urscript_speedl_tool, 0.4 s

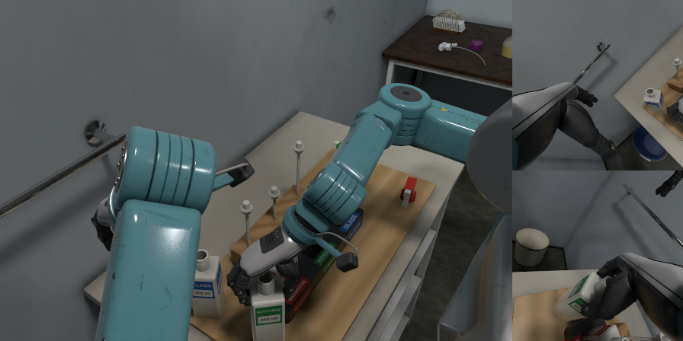R -8 601 435, 0 100 0, -99 0 -10, 49, tips 15 14 124, 21 78 125, 4 79 125. L -152 406 348, 0 100 0, 76 0 -65, 96, tips 15 12 123, 21 -106 124, 4 -106 125. Base. Camera 764, -2 62 79, 100 4 0

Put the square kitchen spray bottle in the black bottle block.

speedl(in_tool([-0.015, -0.030, -0.176, 0.00, 0.00, 0.24]), a=5) # right
rq_move(165) # right
set_thumb([0.000, 0.000, 0.000]) # right
set_index([0.000, 0.000, 0.000]) # right
set_middle([0.000, 0.000, 0.000]) # right
speedl(in_tool([0.000, 0.000, 0.000, 0.00, 0.00, 0.00]), a=5) # left
rq_move(0) # left
set_thumb([0.000, 0.000, 0.000]) # left
set_index([0.000, 0.000, 0.000]) # left
set_middle([0.000, 0.000, 0.000]) # left
set_base([0.000, 0.000, 0.000])
